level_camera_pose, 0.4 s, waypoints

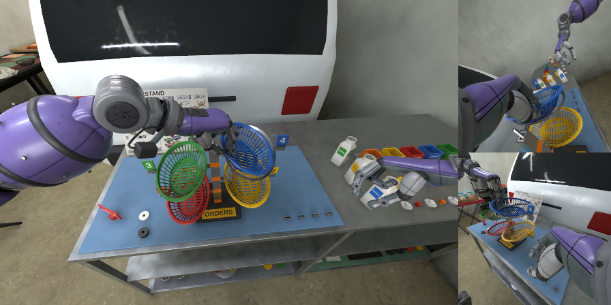R 302 332 208, -45 87 -22, -44 0 90, 17, tips 15 31 124, 24 63 125, 6 63 125, -10 40 66. L -8 277 295, 29 95 14, -85 32 -41, 0, tips 15 -43 123, 23 -55 126, 6 -56 125, -10 -42 56. Base. Head -6 44. Camera 1387, 0 69 72, 100 0 0
R575583302455587478456500590017t500500500i500500500m500500500r500500500 L498569324529595514415532459000t500500500i500500500m500500500r500500500 B500500500 E500500

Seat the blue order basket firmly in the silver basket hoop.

L498566324551582525426557464000t503483493i498511495m500512494 E499500
